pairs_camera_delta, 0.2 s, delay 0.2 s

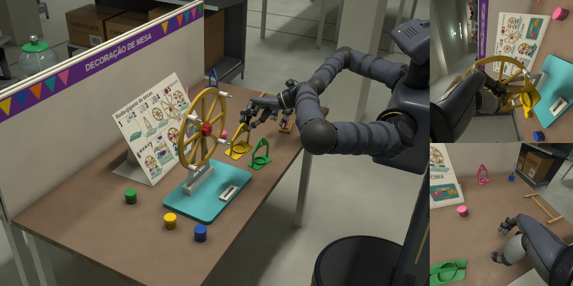R 259 -94 1870, -40 87 28, -33 -42 85, 50, tips 15 14 124, 24 79 126, 6 79 125, -10 40 66, -21 39 60. L 109 -55 1528, -58 81 4, 72 54 -44, 0, tips 16 -39 124, 25 -53 126, 6 -54 125, -10 -43 56, -22 -42 51. Base. Camera 1049, 0 -84 -54

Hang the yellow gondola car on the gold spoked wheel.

R: position x=+0 y=+0 z=+0 grip=+1 thumb thumb_x=-1 thumb_y=+0 thumb_z=+0 index index_x=+0 index_y=+1 index_z=+0 middle middle_x=+0 middle_y=+0 middle_z=+0 ring ring_x=+0 ring_y=+0 ring_z=+0 little little_x=+0 little_y=+0 little_z=-1 | L: position x=+0 y=-86 z=+6 rotation rx=-8.5 ry=-4.0 rz=-10.8 thumb thumb_x=+8 thumb_y=-39 thumb_z=-22 index index_x=-7 index_y=+24 index_z=-12 middle middle_x=-1 middle_y=+20 middle_z=-12 ring ring_x=+0 ring_y=+0 ring_z=+0 little little_x=+0 little_y=+0 little_z=+0 | base forward=+0 left=+0 turn_left=+0.0
